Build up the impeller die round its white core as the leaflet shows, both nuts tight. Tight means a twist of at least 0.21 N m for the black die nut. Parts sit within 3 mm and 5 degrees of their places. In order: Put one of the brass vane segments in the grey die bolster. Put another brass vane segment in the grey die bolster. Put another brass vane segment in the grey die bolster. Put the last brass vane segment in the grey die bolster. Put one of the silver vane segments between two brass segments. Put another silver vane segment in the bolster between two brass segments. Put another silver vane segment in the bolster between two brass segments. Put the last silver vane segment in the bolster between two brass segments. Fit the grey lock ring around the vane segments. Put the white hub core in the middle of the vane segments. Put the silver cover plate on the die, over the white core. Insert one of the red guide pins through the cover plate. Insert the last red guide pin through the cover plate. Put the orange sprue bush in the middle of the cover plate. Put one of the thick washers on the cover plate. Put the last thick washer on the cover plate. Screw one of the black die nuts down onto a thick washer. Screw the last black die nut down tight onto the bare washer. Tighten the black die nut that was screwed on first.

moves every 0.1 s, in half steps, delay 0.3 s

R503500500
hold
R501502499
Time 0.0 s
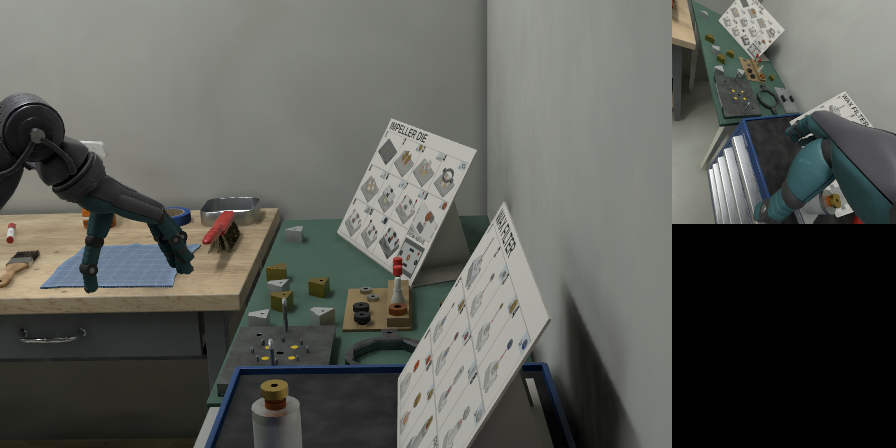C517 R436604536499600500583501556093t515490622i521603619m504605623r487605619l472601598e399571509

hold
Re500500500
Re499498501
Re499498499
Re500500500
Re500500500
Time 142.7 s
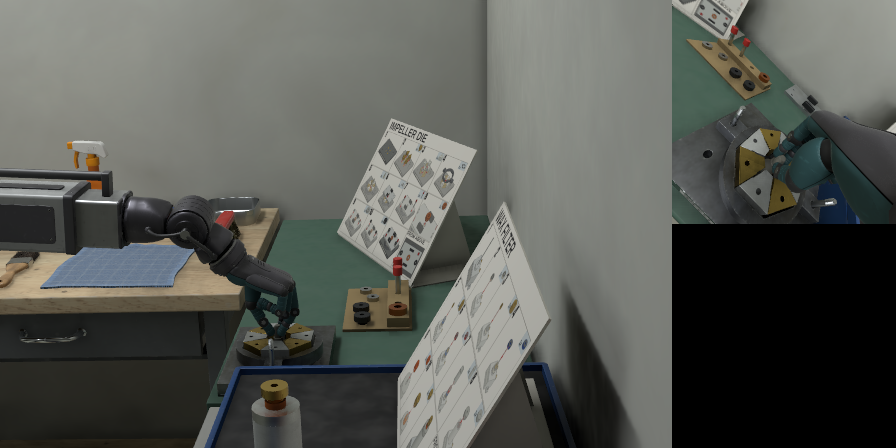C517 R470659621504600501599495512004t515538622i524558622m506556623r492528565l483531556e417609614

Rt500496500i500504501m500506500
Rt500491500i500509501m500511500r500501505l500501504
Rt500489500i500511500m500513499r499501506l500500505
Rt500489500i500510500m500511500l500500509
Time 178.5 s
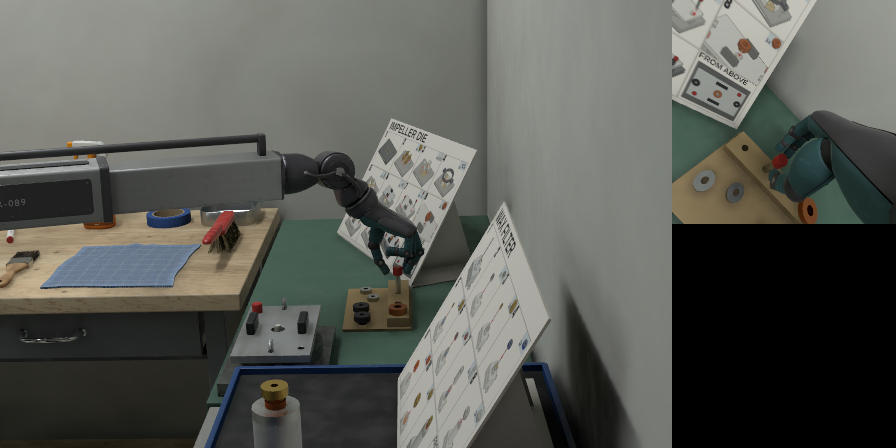C517 R524657684500600500599500512022t515529622i524567623m507566622r492532578l482532570e473606669

Rt500504500i500496499m500496500
Rt500504500i500496499m500496500
Rt500499500m500501500
Rt500502499i500503501m500499500
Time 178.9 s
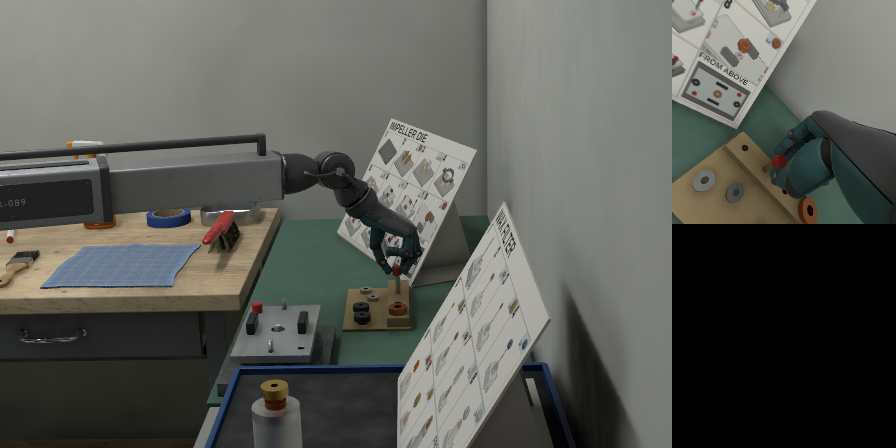C517 R524657684500600500599500512013t515533622i524561623m507561623r492532578l482532570e473606669

Rt500509497i499500500m499496498r500499497l500500499
Rt501515495i499496499m499492497r500499496l501499496
R500496500t501510496i499496499m499494497r500499496l502499496
R500480500i499496499m500493497r500499496l502500496
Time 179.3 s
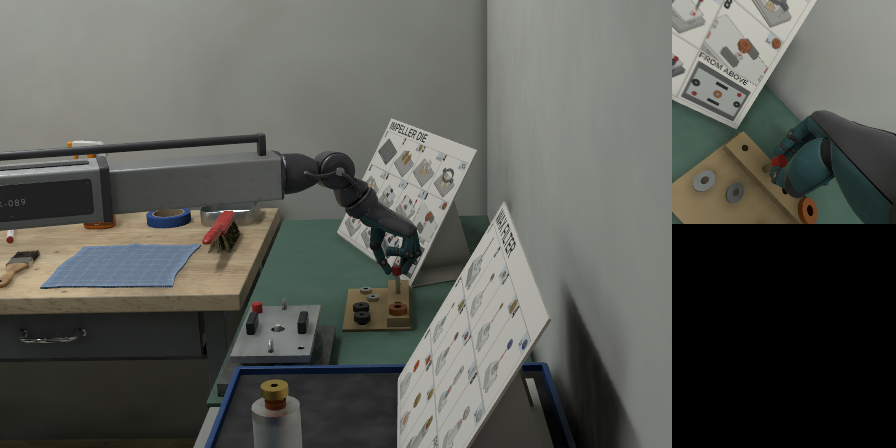C517 R524657684500600500599500512012t516534622i524562623m507561623r492531578l482532570e473606669

R500462497t500509497r500499496l502500496
R495452489500502500500r500499496l501499496
R488448476500504500500t500510497r500499496l501499496
R475448452500504500500r500499496l500499496
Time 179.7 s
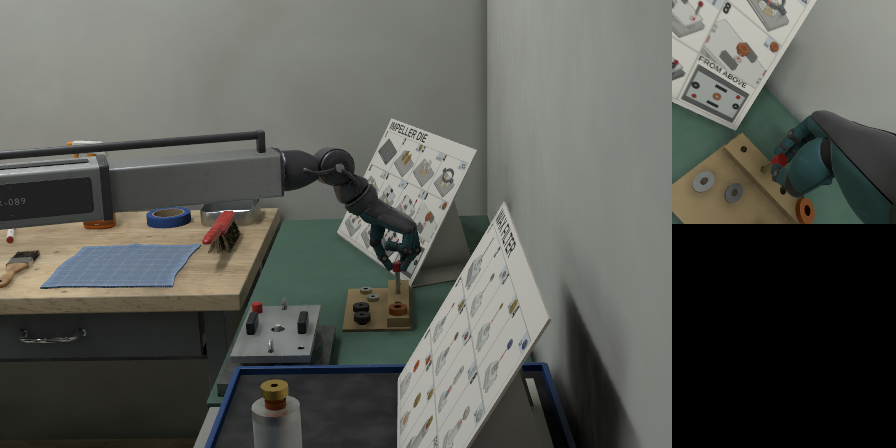C517 R523653684500600500599500512010t516535621i523561622m506560622r492530573l483531564e473603669

R466444430500506500500t500511496i499496499r500499496
R459446420501508501500r500499496l500500498
R457448419501508501500t500512495i499495499m499492497r500500496l500501499
R456458414499508501500t500513495i499494499r500500496l500501499
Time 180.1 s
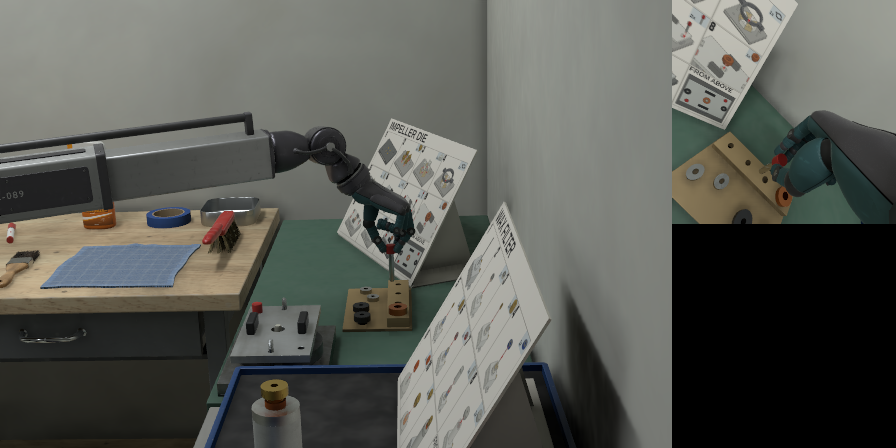C517 R519643676501600500600499509010t516536621i523561622m506560622r492529569l484530559e469595665

R455466410499508501500
R453478406499508501500r500500497
R452486404499508501500
R452496404499508501500
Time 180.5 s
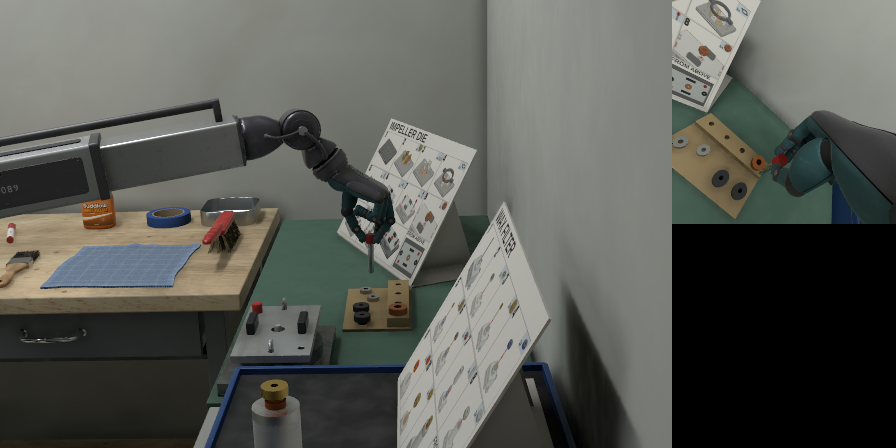C517 R508632655500600501600500502010t515536621i523561623m505560623r492528565l483531557e457585646

R451502406499508501500
R452508407499508501500
R452516407500508500500
R453522409500510500500
